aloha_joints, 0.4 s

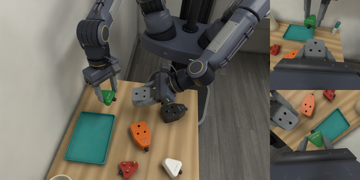R joints -12 48 -14 57 -2 71 116, 634 -176 150, 10 14 -98, 91 -41 4, 52. L joints -14 49 -1 84 51 36 78, 584 -70 119, 22 -77 -60, -96 -28 0, 60. Torso joints 407. Camera 1038 76 708, -61 -23 -76, -35 94 0
[-0.236, 0.856, -0.010, 1.464, 0.887, 0.630, 1.353, 0.54, -0.204, 0.832, -0.237, 0.991, -0.037, 1.236, 2.030, 0.47, 0.407]

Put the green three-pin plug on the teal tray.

[-0.236, 0.855, -0.009, 1.465, 0.887, 0.630, 1.353, 0.45, -0.175, 0.974, -0.352, 0.883, -0.111, 1.182, 2.141, 0.38, 0.407]
